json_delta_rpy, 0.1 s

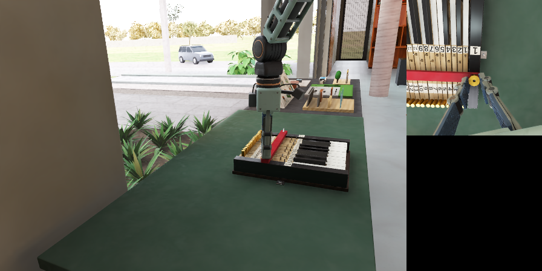R 520 -72 78, 1 0 -100, -30 95 0, 24. Base. Camera 319 727 405, 42 -85 -32, -90 -43 -5

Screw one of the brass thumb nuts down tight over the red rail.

{"arm": {"rotation": {"roll": 0.0, "pitch": 0.0, "yaw": 2.5}, "grip": 0.29}}
